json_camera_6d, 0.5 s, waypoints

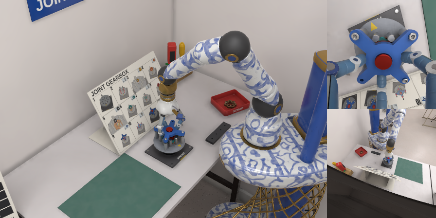R 18 74 1572, 1 80 60, -100 0 1, 50, tips 0 -37 146, 38 22 146, -16 9 145. Base. Camera 1148, 0 -78 -62
{"arm": {"position": [0.018, 0.074, 1.572], "rotation": [-0.008, 0.602, -0.798, -1.000, 0.004, 0.013], "gripper": 0.050, "thumb": [0.000, -0.037, 0.146], "index": [0.038, 0.022, 0.146], "middle": [-0.016, 0.009, 0.145]}, "base": [0.000, 0.000, 0.000]}

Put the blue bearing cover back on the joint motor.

{"arm": {"position": [0.018, 0.081, 1.576], "rotation": [-0.008, 0.602, -0.798, -1.000, 0.004, 0.012], "gripper": 0.056, "thumb": [0.000, -0.040, 0.146], "index": [0.041, 0.024, 0.146], "middle": [-0.019, 0.011, 0.146]}, "base": [0.000, 0.000, 0.000]}
